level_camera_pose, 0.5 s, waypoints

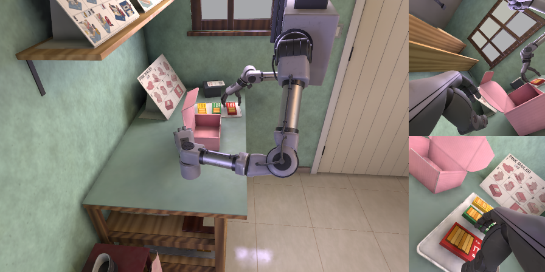R 140 810 1464, 0 100 0, -100 0 -1, 75, tips 15 2 124, 25 92 125, 5 92 125, -15 92 122, -37 92 108. L -97 681 930, -13 62 78, 11 79 -61, 36, tips 15 -21 124, 23 -72 125, 5 -73 125, -13 -73 122, -34 -73 109. Base. Camera 1653, -2 58 81, 100 4 0
R535702616500600500400500499075t500500500i500500500m500500500r500500500l500500500 L476670483487562578511579439036t500500500i500500500m500500500r500500500l500500500 B500500500

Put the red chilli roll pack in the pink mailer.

R535709616500600500400500499074i500501500l499501500 Lr501500500
